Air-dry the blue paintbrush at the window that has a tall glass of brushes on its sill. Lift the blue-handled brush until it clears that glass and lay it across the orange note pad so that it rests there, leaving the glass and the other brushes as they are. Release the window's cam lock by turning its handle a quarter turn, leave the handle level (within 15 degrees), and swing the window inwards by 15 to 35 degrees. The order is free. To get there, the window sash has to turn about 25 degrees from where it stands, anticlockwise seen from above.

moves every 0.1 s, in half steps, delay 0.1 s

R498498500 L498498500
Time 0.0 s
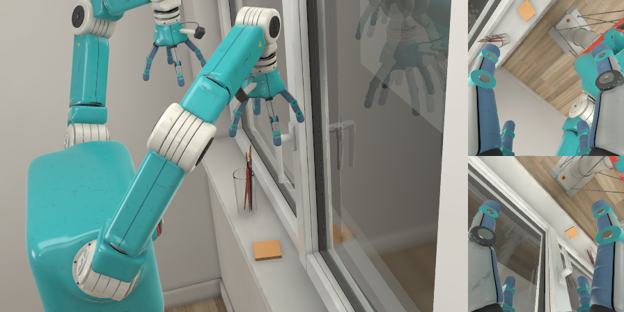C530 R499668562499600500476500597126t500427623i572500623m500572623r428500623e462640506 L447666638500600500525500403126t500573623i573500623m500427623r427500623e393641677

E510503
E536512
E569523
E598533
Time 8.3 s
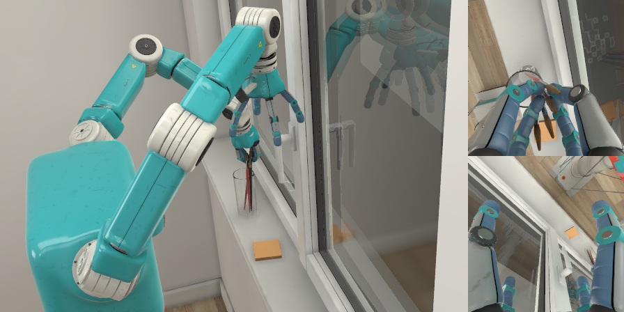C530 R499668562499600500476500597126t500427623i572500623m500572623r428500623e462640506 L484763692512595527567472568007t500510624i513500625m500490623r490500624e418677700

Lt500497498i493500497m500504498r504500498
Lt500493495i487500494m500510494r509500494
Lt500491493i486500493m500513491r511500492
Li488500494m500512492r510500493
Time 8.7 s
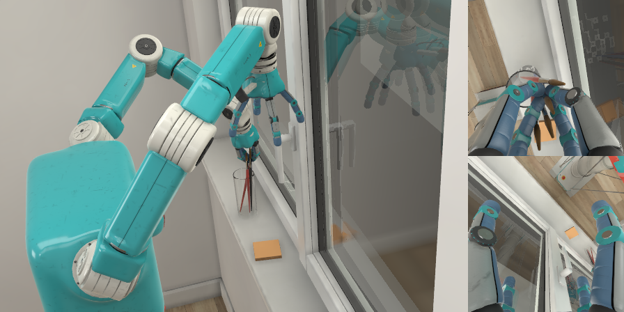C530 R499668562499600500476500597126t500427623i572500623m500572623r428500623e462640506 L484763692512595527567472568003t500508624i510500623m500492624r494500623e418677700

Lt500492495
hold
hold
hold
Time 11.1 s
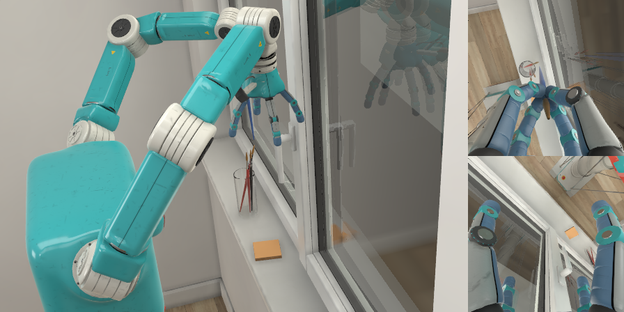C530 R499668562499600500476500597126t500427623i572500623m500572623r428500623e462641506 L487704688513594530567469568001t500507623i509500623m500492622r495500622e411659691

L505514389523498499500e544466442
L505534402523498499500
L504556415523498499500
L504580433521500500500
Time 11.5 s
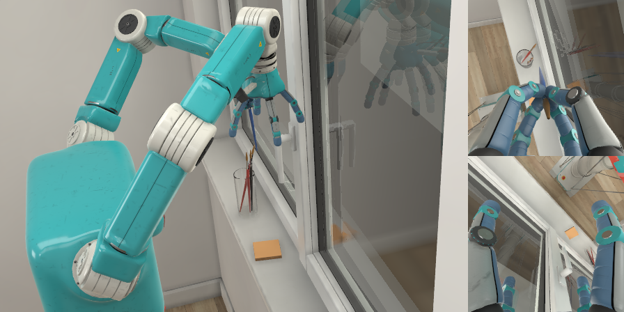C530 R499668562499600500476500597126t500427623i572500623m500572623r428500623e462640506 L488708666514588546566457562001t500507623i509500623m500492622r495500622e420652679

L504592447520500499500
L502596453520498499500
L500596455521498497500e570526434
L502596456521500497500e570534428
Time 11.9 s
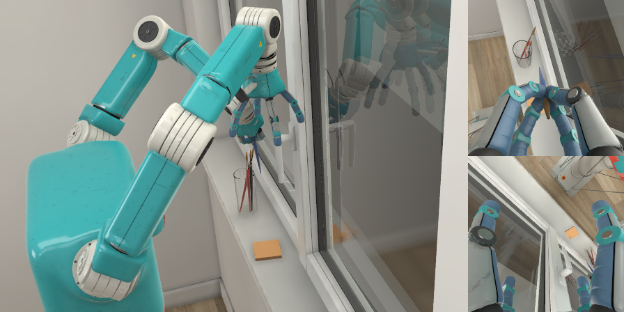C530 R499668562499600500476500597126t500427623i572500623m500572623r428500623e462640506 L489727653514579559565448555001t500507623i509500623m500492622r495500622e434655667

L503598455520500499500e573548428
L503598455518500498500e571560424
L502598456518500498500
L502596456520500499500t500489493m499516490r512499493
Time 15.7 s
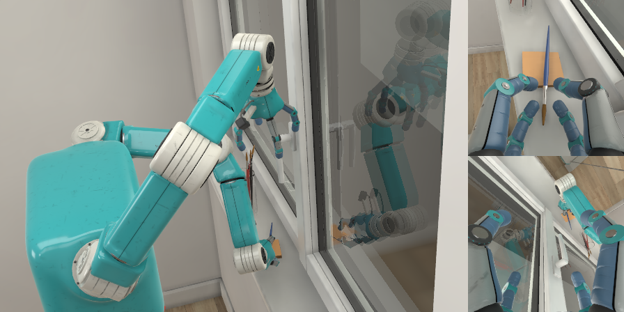C530 R500678566508597524470479593102t500442623i558500623m500558623r442500623e465643490 L488798623515557580563432537029t500521624i522500623m500478623r478500623e464712625

R498546517536492487500t500506500i487500500m500487500r513500500 L469436510485500502500
R498546517535492488500t500507500i488500500m500488500r512500500 L451452555475500504500
R498548520535494488500t500508500i488500500m500488500r512500500 L441468581468498506500e486438632
R498548520536492487500t500508500i489500500m500489500r511500500 L438476590466498507500e470450650
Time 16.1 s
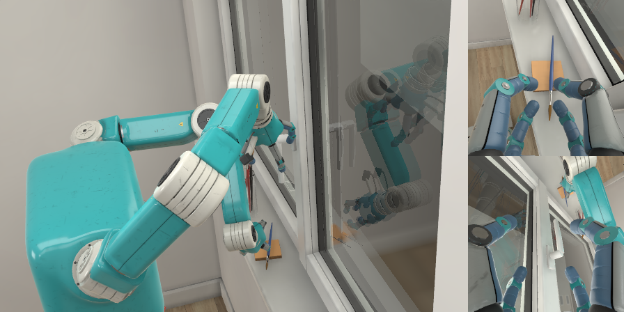C530 R500689570515586549462459583081t500449623i543500623m500543623r457500623e467649477 L482786625514566574565437544029t500521624i522500623m500478623r478500623e464699636

R500548518536492487500t500508500i495500500m500495500r505500500 L437480591468500506500
R499546516536494490500t500511500i495500500m500495500r505500500 L434480591468500506500
R499546516536494490500t500503500i498500500m500498500r502500500e509522478 L435480593468500506500
R500546518535492488500t500507499i487500497m500487497r513500497e505510491 L441482587469500507500
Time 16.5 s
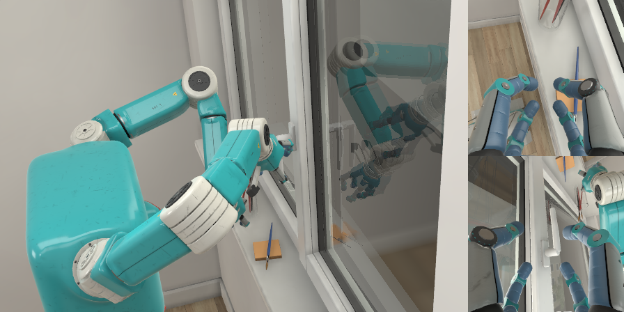C530 R501700575520568571454443568062t500459623i535500623m500535623r465500623e469656468 L469782645510583555567454558029t500521624i522500623m500478623r478500623e454688669

R497542519532492488500t500503500i499500500m500499500r501500500e496488513 L462488552480498504500
R495540517528494490500t500505500e481456545 L485494516
R499538513529494491500i499500500m500499500r501500500e481446569
R505540512532494488500t500502500i503500500m500503500r497500500e510480563
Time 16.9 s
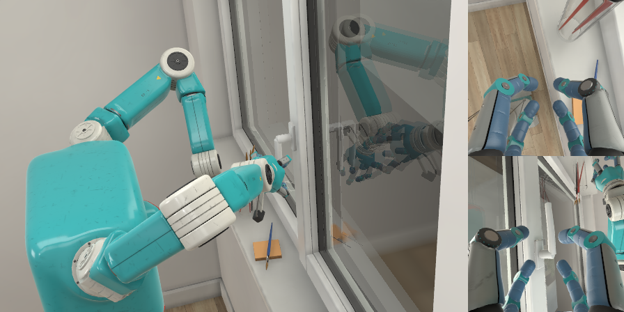C530 R500710580520548586445433550052t500465623i530500623m500530623r470500623e468653472 L461779656508591541568465564029t500521624i522500623m500478623r478500623e440684687

R501544517535494488500i502500500m500502500r498500500e549530538 L500498500500500500500
R504548517536494487500e575570519
R504548520536494487500e583594510
R504548531536494487500e583612515
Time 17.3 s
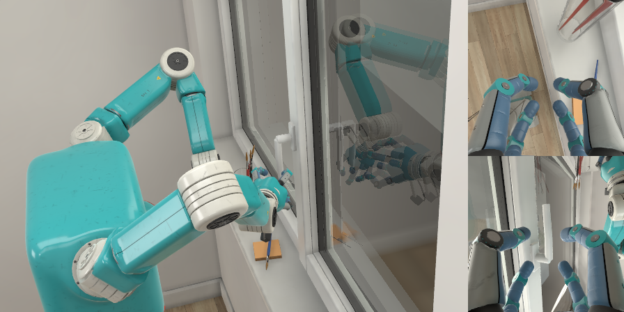C530 R501719583519523595437428530052t500467623i532500623m500532623r468500623e477657481 L461779656508591541568465564029t500521624i522500623m500478623r478500623e440684687

R504540547531494490500e570606530
R506522568518496495500e547568556
R506506568508498497500
R502498540
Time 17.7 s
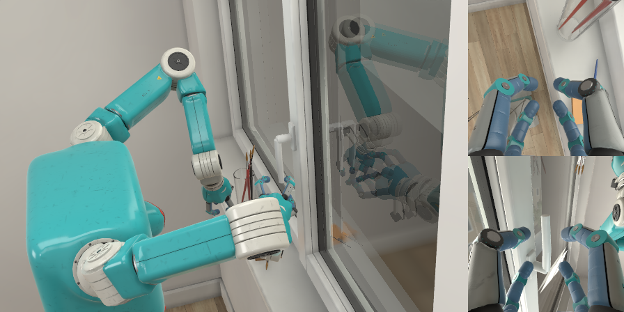C530 R503728594516501599431429512052t500467623i532500623m500532623r468500623e491677488 L461779656508591542568465564029t500521624i522500623m500478623r478500623e440684686

hold
hold
hold
hold
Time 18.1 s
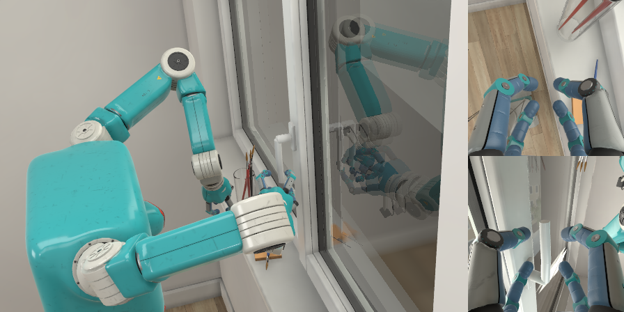C530 R503728598516500599430429511052t500467623i532500623m500532623r468500623e493679492 L461779656508591542568465564029t500521624i522500623m500478623r478500623e440684686

hold
R497496500
R496496499
hold
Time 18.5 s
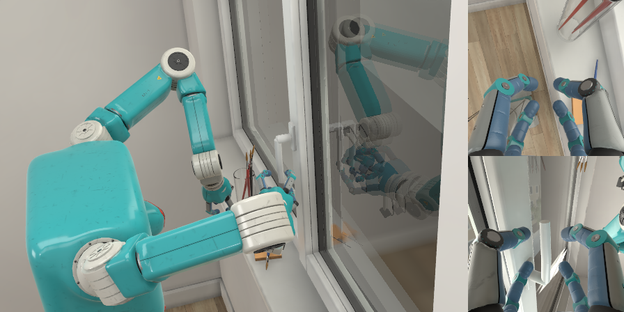C530 R503728599516500599430429512052t500467623i532500623m500532623r468500623e493678492 L461780656508591542568465564029t500521624i522500623m500478623r478500623e440684686

hold
hold
R502496518
R508494539
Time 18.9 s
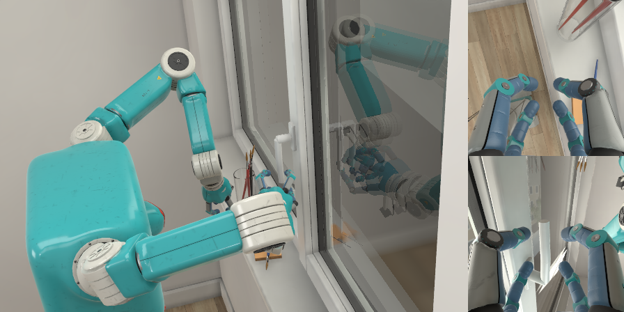C530 R503728599516500599430429512052t500467623i532500623m500532623r468500623e493678492 L461779656508591542568465564029t500521624i522500623m500478623r478500623e440684686

R507496549
R505496548 L499498501
R505498539
R503496530
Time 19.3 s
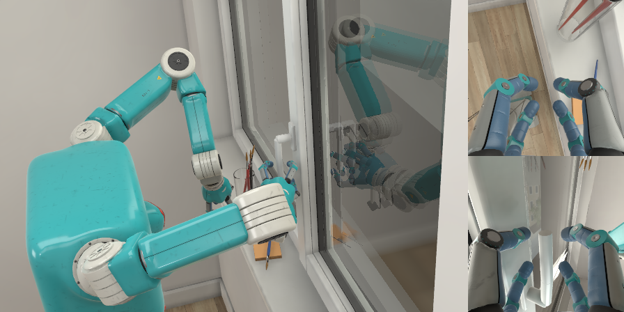C530 R505727609516500599430429511052t500467623i532500623m500532623r468500623e494680500 L461780656508591542568465564029t500521624i522500623m500478623r478500623e440684686

R499496516
hold
hold
Rt500504500i497500500m500497500r503500500
Ri496500500m500496500r504500500
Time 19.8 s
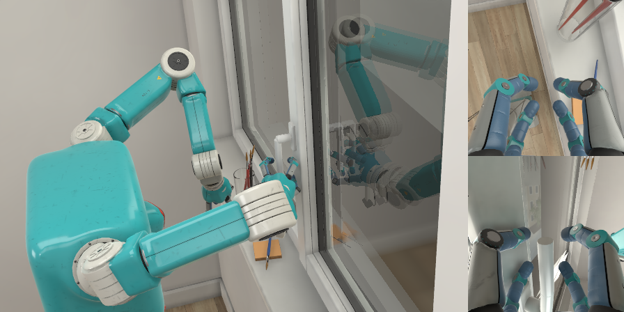C530 R506727612516500599430429511052t500467623i532500623m500532623r468500623e494680504 L461780656508591542568465564029t500521624i522500623m500478623r478500623e440684686

Rt500504500
Rt500504500i496500500m500496500r504500500
Rt500504500i496500500m500496500r504500500
Rt500504500i496500500m500496500r504500500
Rt500504500i496500500m500496500r504500500
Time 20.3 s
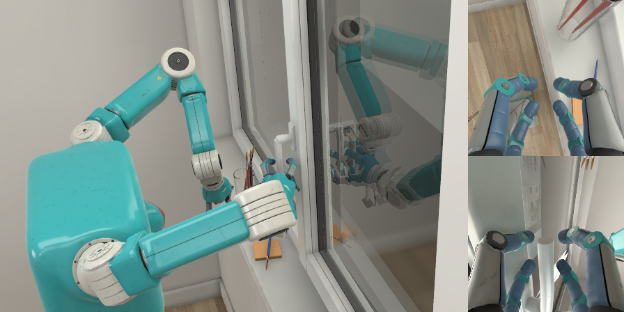C530 R506727612516500599430429511041t500473623i528500623m500528623r472500623e494680504 L461780656508591542568465564029t500521624i522500623m500478623r478500623e440684686

Rt500504500i496500500m500496500r504500500
Rt500504500i496500500m500496500r504500500
Rt500504500i496500500m500496500r504500500
Rt500504500i496500500m500496500r504500500
Rt500504500i496500500m500496500r504500500
Rt500504500i496500500m500496500r504500500
Rt500504500i496500500m500496500r504500500
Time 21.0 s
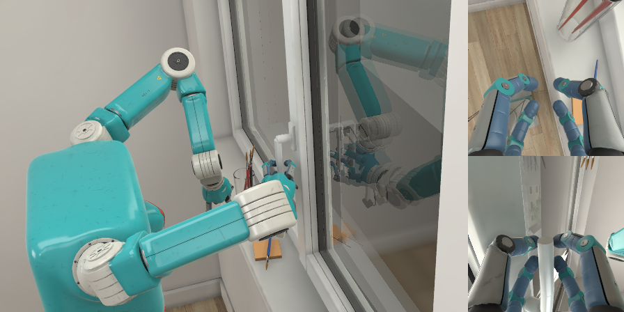C530 R506727612516500599430429511023t500482623i519500623m500519623r481500623e494680504 L461780656508591542568465564029t500521624i522500623m500478623r478500623e440684686

Rt500504500i496500500m500496500r504500500
Rt500504500i496500500m500496500r504500500
Rt500504500i496500500m500495500r505500500
Rt500504500i495500500m500495500r505500500
Rt500504500i495500500m500495500r505500500
Rt500499500i495500500m500495500r505500500
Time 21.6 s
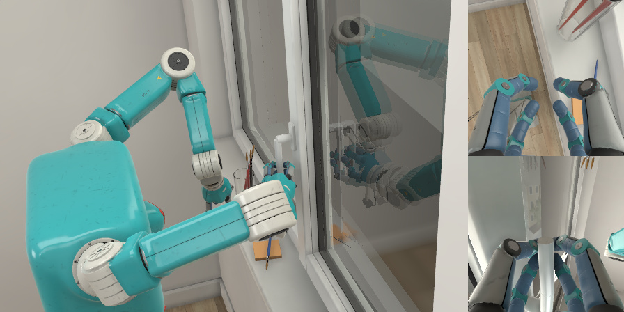C530 R506727612516500599430429512012t500488623i513500623m500513623r487500623e494680504 L461780656508591542568465564029t500521624i522500623m500478623r478500623e440684686

Ri495500500m500495500r505500500
Ri495500500m500495500r505500500
Ri495500500m500495500r505500500
Ri494500499m500494499r506500499
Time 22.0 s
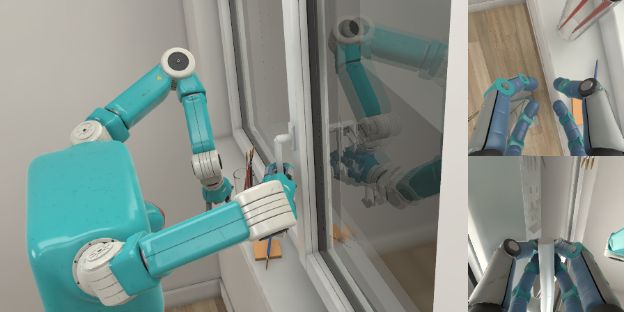C530 R506727612516500599430429511008t500487623i509500624m500509624r492500624e494680504 L461780656508591542568465564029t500521624i522500623m500478623r478500623e440684686

Rt500507497i490500494m500489494r511500494
Rt500516491i478500483m500477483r523500483
Rt500523485i468500471m500467470r532500471
Rt500522484i467500469m500465467r533500468
Rt500520486r532500470
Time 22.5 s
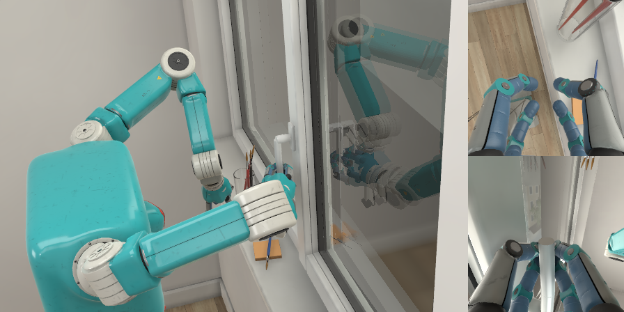C530 R506727612516500599430429511000t500493621i505500622m500506623r496500622e494680504 L461780656508591542568465564029t500521624i522500623m500478623r478500623e440684686

Ri468500471
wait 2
R499496489490502496500i468501471
R503496479478502494500i468501471e481454491
R505496470470500492500i468501471r532500470e472440486
R509494457463500491500i468501470
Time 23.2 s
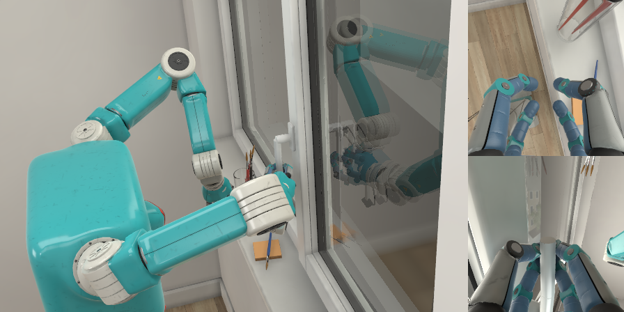C530 R506727612516507598429432517000t500493621i505500622m500506623r496500622e492676504 L461780657508591541568465564029t500521624i522500623m500478623r478500623e440684686

R514492445461502489500t500520485i467500470m500466469
R516488437461502489500
R515484438461502489500
R514480443460502488500
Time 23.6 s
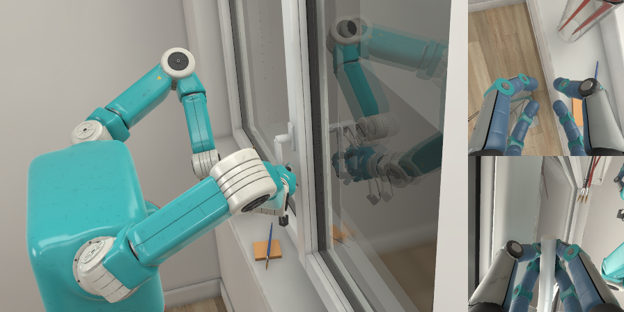C530 R507727608517532593424444533000t500493621i506500622m500506623r496500622e485663503 L461780657508591541568465564029t500521624i522500623m500478623r478500623e440684687

R514476445460502488500
R514472445463502488500
R514466445463502488500
R513464450460500488500
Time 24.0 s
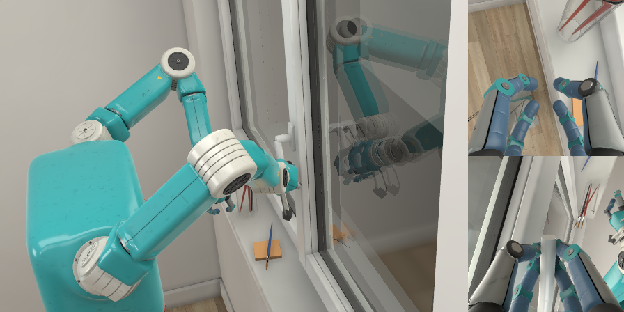C530 R509726601521555581421460547000t500493621i506500622m500506623r496500622e477653502 L461780657508591541568465564029t500521624i522500623m500478623r478500623e440684686

R512460454461500486500
R510458456463500488500e474476490
R509454460463502488500e473474500
R508452464461500486500e476478506
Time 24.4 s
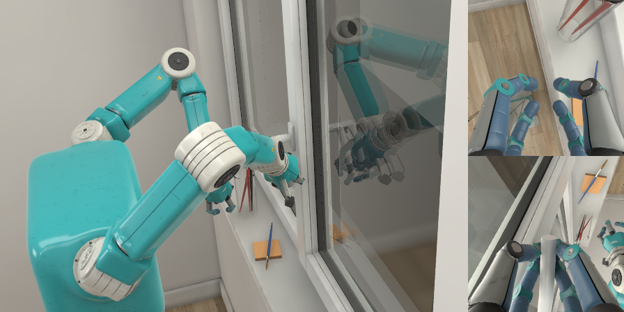C530 R510722595525574562419481555000t500493621i506500622m500506623r496500622e472648501 L461780657508591541568465564029t500521624i522500623m500478623r478500623e440684686

R507448466461500486500e475478513
R507446468463500488500e473478518
R506444473463500488500
R504442477461500486500
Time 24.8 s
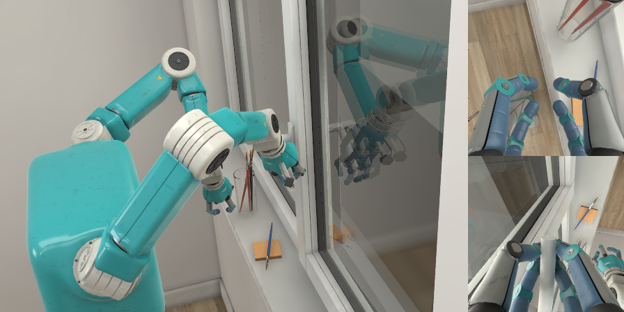C530 R511717591531587540418503558000t500493621i506500622m500506623r496500622e468644507 L461780657508591541568465564029t500521624i522500623m500478623r478500623e440684686

R503442481461500486500
R501440484464500486500
R499442489468500488500e470490540
R495430490472498489500e472492537
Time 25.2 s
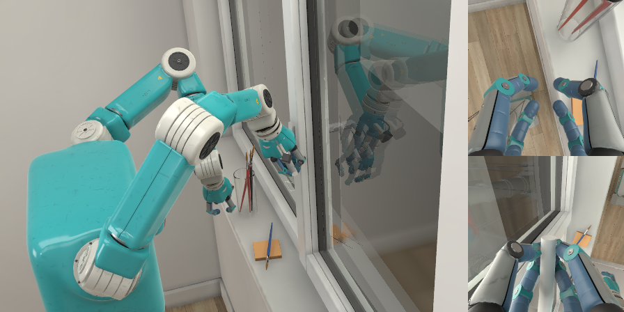C530 R512711588537592514419524554000t500493621i506500622m500506623r496500622e463643516 L461780657508591541568465564029t500521624i522500623m500478623r478500623e440684686

R493438493483498492500e483494519
R493456496e490494508
Re494496503
hold
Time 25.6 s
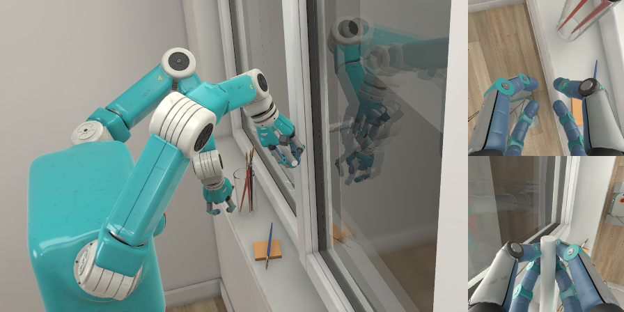C530 R513706587540592502420534549000t500493621i506500622m500506623r496500622e460642521 L461780656508591542568465564029t500521624i522500623m500478623r478500623e440684687

R491470495503500497500
R478476491508498500500
R462482485514494502500
R444486476514490505500e507492442
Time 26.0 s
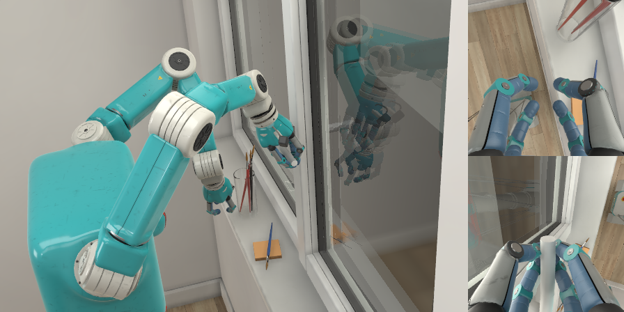C530 R512706587540591505420533550000t500493621i505500622m500506623r496500622e460641519 L462780657508591541568465564029t500521624i522500623m500478623r478500623e440684687

R429490471513488504500e501490439
R423492466509488502500e484484446
R420492463501486501500e476484452
R423504460499486501500m500466468e487492448
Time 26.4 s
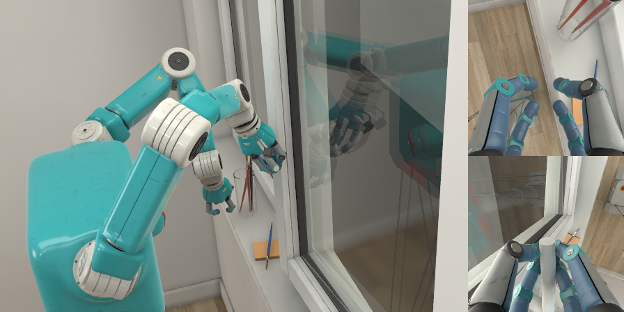C530 R500706582538591517415527546000t500493621i505500622m500506623r496500622e458638506 L461780656508591542568465564029t500521624i522500623m500478623r478500623e440684686

R424504459501486501500e490496445
R426502457500486503500e490500445
R425500454499486501500e499506445
R430500453499486501500e501510445
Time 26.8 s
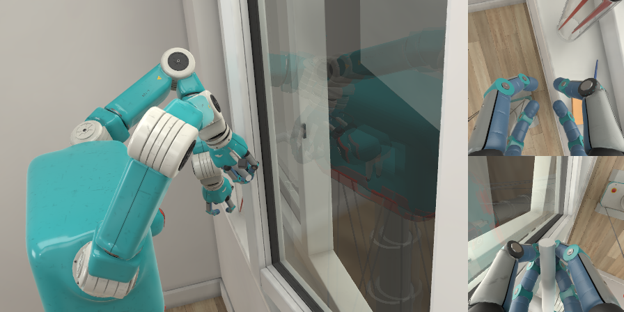C530 R483707574536591521411527536000t500493621i505500622m500506623r496500622e455637494 L461780656508591542568465564029t500521624i522500623m500478623r478500623e440684686

R432500453499486501500e503514446
R440498456500488500500
R450498460500490500500e499512459
R462498471500492500500e505514470
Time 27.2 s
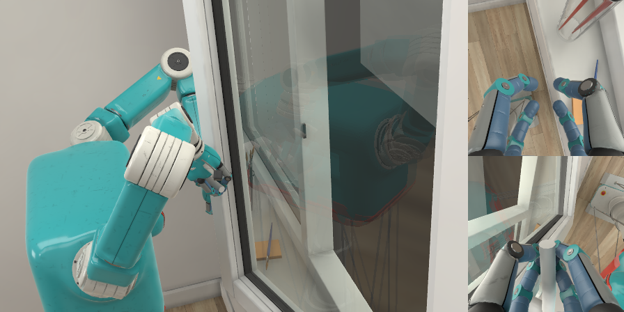C530 R469707565533591524407527527000t500494620i505500622m500506623r496500622e454639482 L461780656508591542568465564029t500521624i522500623m500478623r478500623e440684686

R476498481500494503500e507512480
R491496492e505508491
Re503502500
hold
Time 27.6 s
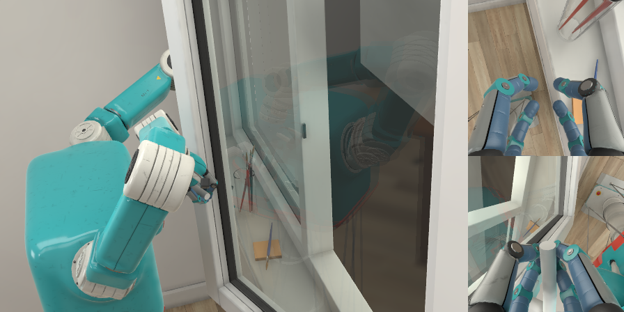C530 R462707560532591526406526522000t500494620i505500622m500506623r496500622e455641477 L461779656508591542568465564029t500521624i522500623m500478623r478500623e440684686

hold
R500502500500500500500t500515490i474500479m500472478r526500479
Rt500505497i490500494m500489494r510500494
Rt500499500i501500500m500501500r499500500
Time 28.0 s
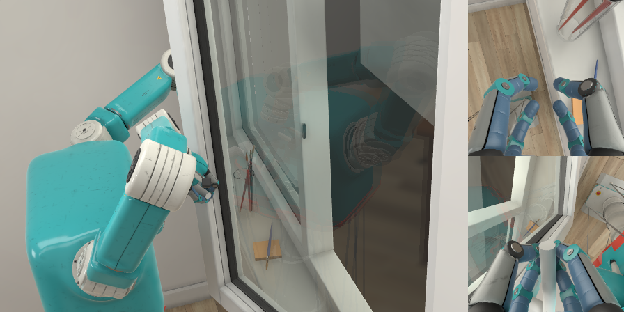C530 R463707561532591526406526522000t500494620i505500622m500506623r496500622e455641477 L461780656508591542568465564029t500521624i522500623m500478623r478500623e440684686

Rt500498500i502500500m500502500r498500500
Rt500497499i504500499m500503499r497500499
Rt500487501i514500500m500513499r486500500
Rt500480501i521500500m500520499r478500500
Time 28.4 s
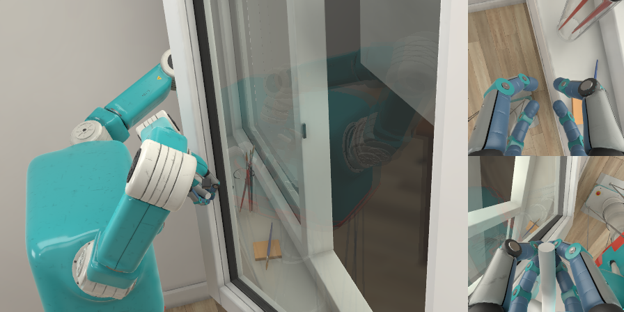C530 R463708560532591526406526522006t500490621i508500623m500510624r493500623e456641477 L461780656508591542568465564029t500521624i522500623m500478623r478500623e440684686

Rt500483502i519500501m500518500
Rt500491501
hold
R499494499
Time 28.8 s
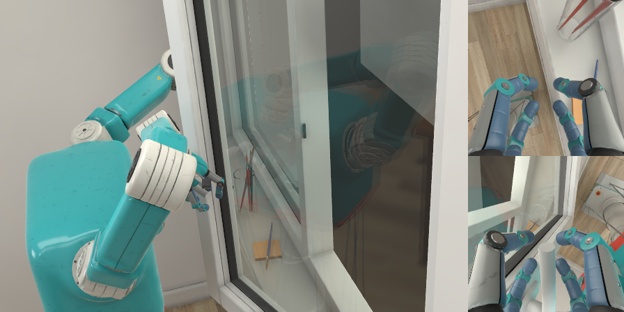C530 R463708561532591526406526522042t500472623i527500623m500527623r473500623e456641477 L461780656508591542568465564029t500521624i522500623m500478623r478500623e440684686

R491480495
R484460488t500496500i505500500m500504500r496500500
R476436481t500492500i508500500m500508500r492500500e492508474
R470418476m500507500e499514475
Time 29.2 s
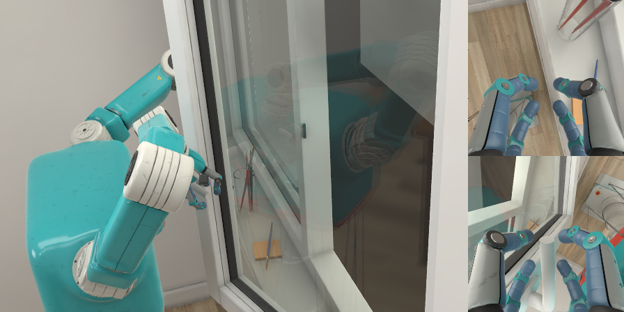C530 R462703559532591526406526522046t500471623i529500623m500530623r471500623e454641475 L461780656508591542568465564029t500521624i522500623m500478623r478500623e440684686

R467410473e496510478
R469412475e493504483
R479444484e497500494
R491480495
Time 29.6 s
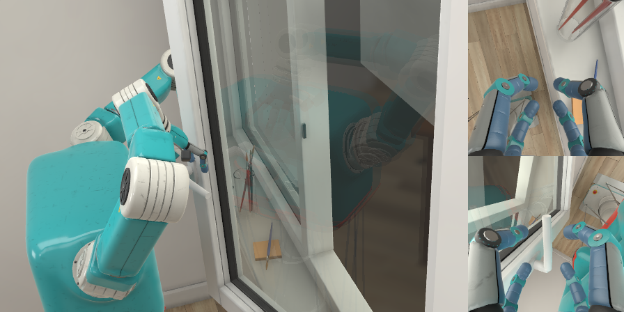C530 R455685554532591526406526522060t500463623i536500623m500536623r464500623e453643470 L461779656508591542568465564029t500521624i522500623m500478623r478500623e440684687

hold
hold
hold
hold
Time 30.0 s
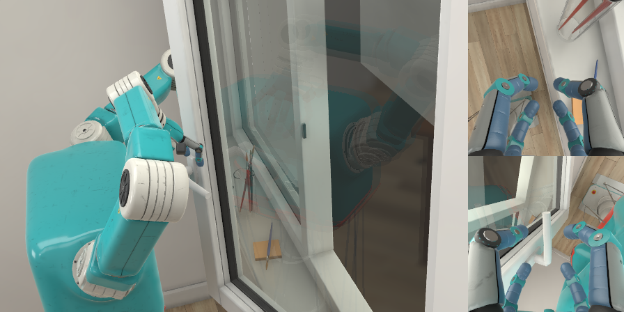C530 R454683554531591526406526522060t500463623i536500623m500536623r463500623e453643470 L461780656508591542568465564029t500521624i522500623m500478623r478500623e440684686

hold
hold
hold
hold
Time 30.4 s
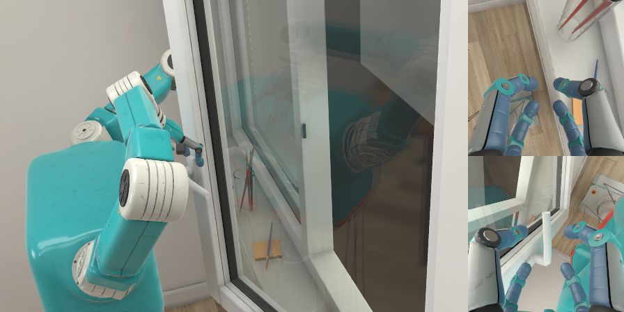C530 R454683554531591526406526522060t500463623i536500623m500536623r463500623e453643470 L461780656508591542568465564029t500521624i522500623m500478623r478500623e440684686

hold
hold
hold
hold
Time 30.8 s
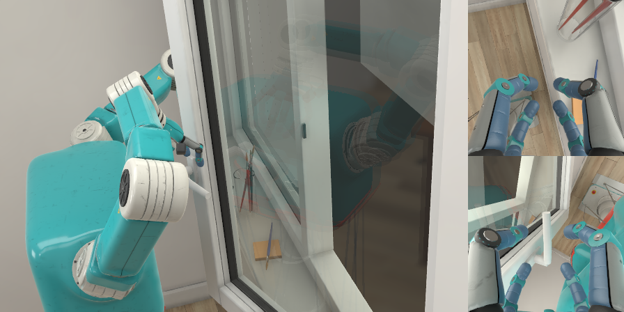C530 R454683554531591526406526522060t500463623i536500623m500536623r463500623e453643470 L461780656508591542568465564029t500521624i522500623m500478623r478500623e440684686

done
